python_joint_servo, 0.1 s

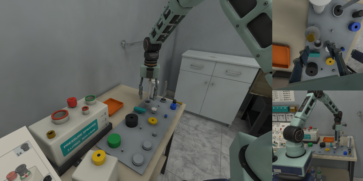R joints 25 40 -9 93 8 48 28, 487 -276 853, 0 1 -100, -91 -42 0, 61. Torso joints 313. Base. Camera 224 315 1232, 44 -76 -47, -86 -51 3
arm.servo_j([0.430, 0.691, -0.161, 1.631, 0.143, 0.835, 0.491])
arm.gripper.move(0.061)
torso.move(0.313)
base.move(0.000, 0.000, 0.000)

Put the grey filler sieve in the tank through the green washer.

arm.servo_j([0.433, 0.708, -0.159, 1.626, 0.146, 0.822, 0.488])
